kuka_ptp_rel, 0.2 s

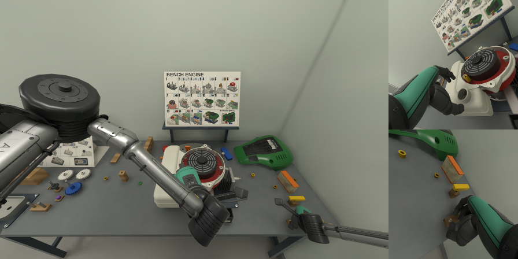R joints 60 75 -118 105 9 -54 130, 319 -439 25, 0 0 -100, 67 -74 0, 9, tips 17 30 106, 18 64 108, 7 43 74, -10 40 66, -21 40 59. L joints 101 7 -121 127 47 -107 143, 349 23 274, 31 16 -94, -88 -32 -34, 69, tips 15 -5 124, 24 -89 126, 6 -89 125, -10 -40 66, -21 -39 60. Torso joints 387. Base. Head 0 35. Camera 95 0 701, 80 0 -59, 0 -100 0

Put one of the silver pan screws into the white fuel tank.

R: PTP_REL {A1 -0.55, A2 -0.79, A3 0.04, A4 -0.91, A5 -0.26, A6 0.23, A7 0.64}
R: GRIP(8.8)
L: GRIP(69.2)
